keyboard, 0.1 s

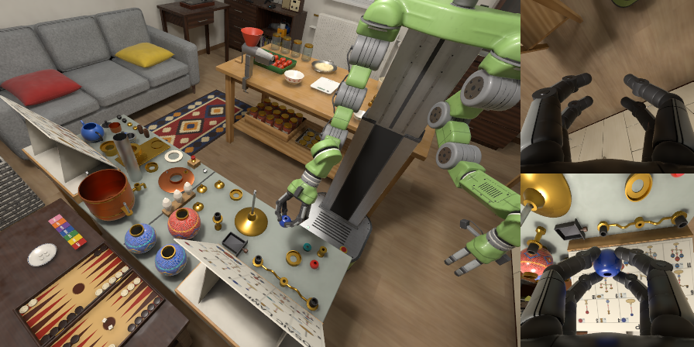R 152 682 446, -37 84 -40, 73 -1 -69, 17, tips 19 -15 146, 18 17 146, -18 15 145, -18 -13 145. L 710 699 325, 0 100 0, 92 0 39, 42, tips 18 29 146, 18 -29 147, -18 -29 147, -18 29 147. Base. Camera 883, 7 72 69, 100 -10 0

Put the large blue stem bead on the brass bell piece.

R> a17 r11 w19 e4 x15
